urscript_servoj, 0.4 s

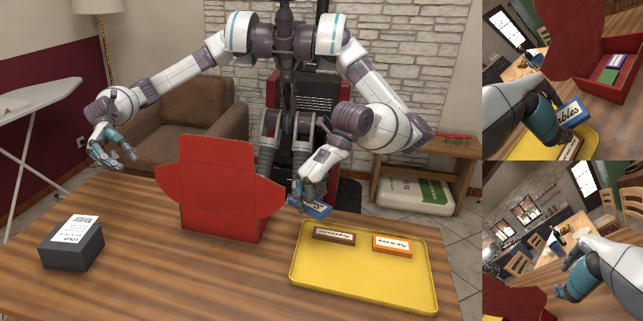R joints 64 52 -33 89 93 -38 42, 864 -289 205, 19 89 -42, 98 -21 0, 19, tips 21 30 154, 23 86 155, 9 54 93. L joints 69 42 -34 99 58 -78 3, 790 235 121, 0 0 -100, -86 51 0, 32, tips 21 -21 153, 22 -92 155, 9 -56 78. Torso joints 483. Base. Camera 1627 307 699, -84 -27 -48, -30 95 -1
servoj([1.1119, 0.9116, -0.5692, 1.5451, 1.6160, -0.6555, 0.7330]) # right
rq_move(214) # right
set_thumb([0.021, 0.030, 0.154]) # right
set_index([0.023, 0.086, 0.155]) # right
set_middle([0.009, 0.054, 0.093]) # right
servoj([1.2016, 0.7292, -0.5899, 1.7214, 1.0082, -1.3606, 0.0542]) # left
rq_move(186) # left
set_thumb([0.021, -0.021, 0.153]) # left
set_index([0.022, -0.092, 0.155]) # left
set_middle([0.009, -0.056, 0.078]) # left
set_torso([0.483])
set_base([0.000, 0.000, 0.0000])

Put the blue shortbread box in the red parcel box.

rq_move(213) # right
servoj([1.2255, 0.6079, -0.6643, 1.8306, 0.7252, -1.4986, 0.4654]) # left
rq_move(219) # left
set_thumb([0.023, -0.036, 0.151]) # left
set_index([0.024, -0.077, 0.153]) # left
set_base([0.000, 0.000, 0.0001])
